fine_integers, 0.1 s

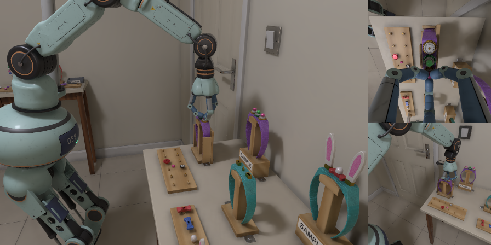R 589 -22 171, 1 0 -100, 98 -20 1, 6, tips 0 -11 132, 10 5 133, -11 5 132. Base. Camera 596 -917 526, -8 92 -39, 100 9 -1
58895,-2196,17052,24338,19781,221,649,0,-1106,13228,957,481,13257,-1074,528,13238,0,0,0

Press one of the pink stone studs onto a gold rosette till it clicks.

58804,-2147,16252,24349,19790,197,808,0,679,11644,-1346,-830,10864,1227,-784,10946,-4,0,0
